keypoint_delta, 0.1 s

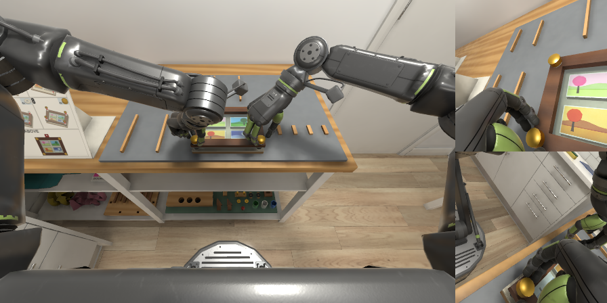R 98 382 328, 1 100 -1, -89 0 -45, 31, tips 15 24 124, 24 70 125, 7 69 125, -10 40 66, -21 39 60. L -95 384 327, 0 100 -1, 66 -1 -75, 29, tips 15 -25 124, 24 -69 125, 6 -69 125, -10 -40 66, -22 -39 60. Base. Head 0 54. Camera 455, 0 81 59, 100 0 0

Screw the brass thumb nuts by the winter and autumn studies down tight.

R499500500484500515519500487t500500500i500499500m500500500r500500500l500500500 L500500501516500515482500482t500500500i500500500m500500500r500500500l500500500 B500500500 E501500
